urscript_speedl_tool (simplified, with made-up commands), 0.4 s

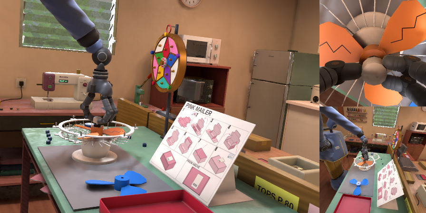R -222 317 1387, 0 100 0, 89 -1 -46, 25, tips 0 -25 158, 15 22 159, -15 23 159. Base. Camera 1333, 2 16 99, 99 -10 0

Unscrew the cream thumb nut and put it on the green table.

speedl(in_tool([-0.004, 0.002, -0.003, 0.02, 0.00, -0.96]), a=5)
rq_move(238)
set_thumb([0.000, 0.000, 0.000])
set_index([0.000, 0.000, 0.000])
set_middle([0.000, 0.000, 0.000])
set_base([0.000, 0.000, 0.000])
